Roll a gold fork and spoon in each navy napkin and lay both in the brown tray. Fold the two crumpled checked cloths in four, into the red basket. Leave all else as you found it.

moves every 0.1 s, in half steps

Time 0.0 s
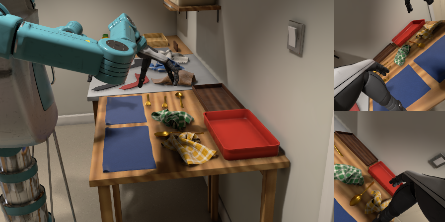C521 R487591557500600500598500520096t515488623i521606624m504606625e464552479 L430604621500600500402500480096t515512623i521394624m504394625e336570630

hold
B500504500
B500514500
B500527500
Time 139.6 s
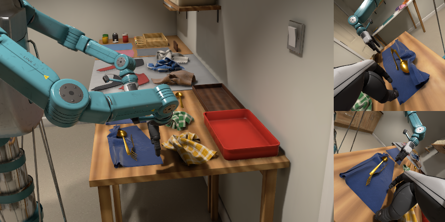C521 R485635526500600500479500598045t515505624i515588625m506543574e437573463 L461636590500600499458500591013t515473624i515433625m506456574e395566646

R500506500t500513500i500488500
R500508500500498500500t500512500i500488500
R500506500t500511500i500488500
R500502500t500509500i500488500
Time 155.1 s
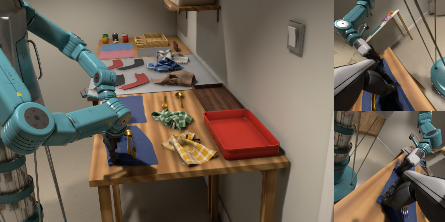C521 R450643523500600500476500597000t515537625i517551625m506545563e419580443 L440643559500600500477500597000t517460625i519446627m506455563e397573638

R501500494t500495499i498512501m500499509 L499500504t499507499i497493499m500501506
Rt500490500i498514500m500500508 L499500504t498512500i497487500m500502508
R501500496t500488501i498516500m500500504 L499500504t499514500i498487499
R501500496t500492501i499509500m500500502 L499500504t500509500i499492499m500501504
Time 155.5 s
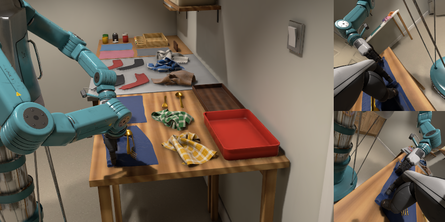C521 R450643522500600500476500597011t515529624i515565625m506544571e419580443 L440643560500600500477500597010t515471624i516434625m506457571e397573639

R501500496t500497500i500503500m500500502 L499500504t500503500i499498500m500500502
R501500496 L499500504m500500502
Rt500501500i500499500m500500502 Lm500499502
Li500501500
hold
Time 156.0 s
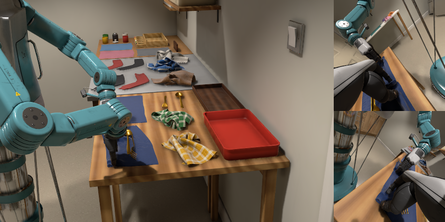C521 R450643521500600500476500597012t515528624i515566626m506544574e419580442 L440643561500600500477500597012t515472624i515433626m507457574e396572639

hold
R502484500 L501482504
R502468498 L502462509
R505462497 L501456513
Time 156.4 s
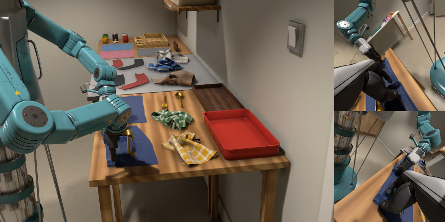C521 R451638521500600500476500597012t515528624i515566626m506544574e420578441 L440638562500600500477500597012t515472624i515434626m507457574e396571641

R505464497 L503458517500500502500
R511466496500500502500 L505466526499500504500
R517470495499500504500 L509472535499500506500
R522472494498500508500 L509476537498500508500
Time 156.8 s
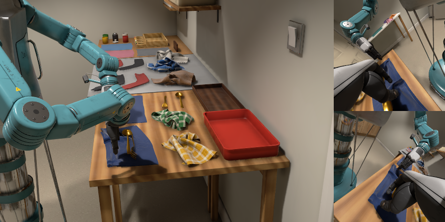C521 R453631520498600500476500597012t515528624i515566626m506544574e422576440 L441630568497600499477500597012t515472624i515434626m507456574e396566646

R526472493498500508500 L508476538498500508500
R528472494498500508500 L510476539498500508500
R526474493498500508500 L510476539498500508500
R526474493498500508500 L508476538498500508500
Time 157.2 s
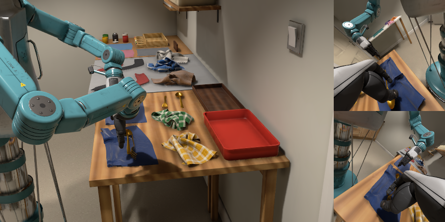C521 R459626518492600499476499597012t515528624i515566626m506544574e426573442 L443625576491600498477500597012t515472624i515434626m507456574e395562649

R526474493498500508500 L510474539498500508500
R526474493498500508500 L510476539498500508500
R524476495499500506500 L509478537499500506500
R515484497497500504500 L506486522499500504500
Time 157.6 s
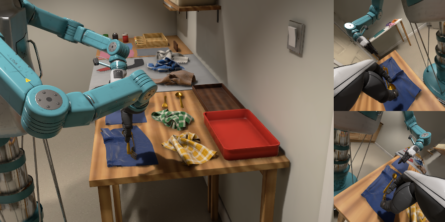C521 R464620517487599498476499597012t515528624i515566626m506544574e430571444 L445620584487599497477500597012t515472624i515434626m507456574e394559652

hold
R500500500500500500500
hold
B501500500
B510502500
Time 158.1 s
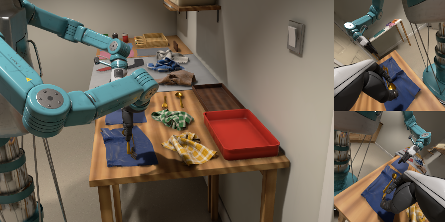C521 R464620517486599497476499597012t515528624i515566626m506544574e431571445 L445620584486599497477500597012t515472624i515434626m507456574e394559652

L500500500 B524505500
B536507500
B539507500
B531505500
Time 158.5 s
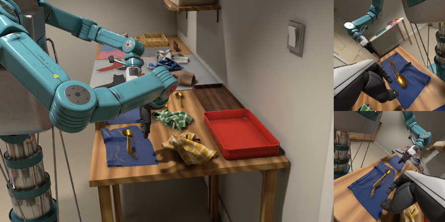C521 R479620523486599497476500597012t515528624i515566626m506544574e443571450 L460620591486599497477500597012t515472624i515434626m507456574e407559658

R496498497 B515503500
hold
hold
hold
